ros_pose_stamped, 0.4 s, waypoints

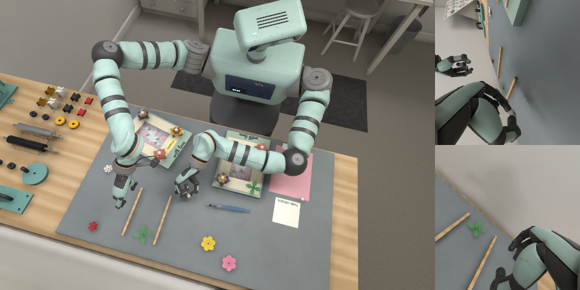R 641 -288 103, 0 0 -100, 99 -17 0, 21, tips 14 16 91, 14 63 91, 5 36 62. L 583 -113 51, 64 37 -67, -49 87 2, 4, tips 15 -26 91, 16 -47 92, 5 -38 53. Base. Camera 812 14 911, -46 -8 -88, -24 97 4
right_pose: {position: {x: 0.6411, y: -0.2884, z: 0.1029}, orientation: {x: 0.764, y: 0.645, z: -0.001, w: 0.001}}
right_gripper: {position: 0.0211}
right_thumb: {thumb_x: 0.0138, thumb_y: 0.0158, thumb_z: 0.0911}
right_index: {index_x: 0.0135, index_y: 0.0627, index_z: 0.0915}
right_middle: {middle_x: 0.0047, middle_y: 0.0363, middle_z: 0.0619}
left_pose: {position: {x: 0.5828, y: -0.1129, z: 0.0510}, orientation: {x: -0.227, y: 0.886, z: 0.108, w: 0.389}}
left_gripper: {position: 0.0038}
left_thumb: {thumb_x: 0.0151, thumb_y: -0.0262, thumb_z: 0.0908}
left_index: {index_x: 0.0164, index_y: -0.0474, index_z: 0.0922}
left_middle: {middle_x: 0.0053, middle_y: -0.0377, middle_z: 0.0527}
base: {forward: 0.0000, left: 0.0000, turn_left: 0.000}

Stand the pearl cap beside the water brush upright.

right_pose: {position: {x: 0.6415, y: -0.2884, z: 0.1026}, orientation: {x: 0.764, y: 0.645, z: -0.001, w: 0.001}}
right_gripper: {position: 0.0208}
right_thumb: {thumb_x: 0.0135, thumb_y: 0.0160, thumb_z: 0.0912}
right_index: {index_x: 0.0130, index_y: 0.0630, index_z: 0.0917}
right_middle: {middle_x: 0.0047, middle_y: 0.0363, middle_z: 0.0620}
left_pose: {position: {x: 0.5723, y: -0.1125, z: 0.0170}, orientation: {x: -0.232, y: 0.866, z: 0.117, w: 0.427}}
left_gripper: {position: 0.0000}
left_thumb: {thumb_x: 0.0152, thumb_y: -0.0371, thumb_z: 0.0857}
left_index: {index_x: 0.0174, index_y: -0.0373, index_z: 0.0860}
left_middle: {middle_x: 0.0054, middle_y: -0.0377, middle_z: 0.0532}
base: {forward: 0.0000, left: 0.0001, turn_left: 0.000}
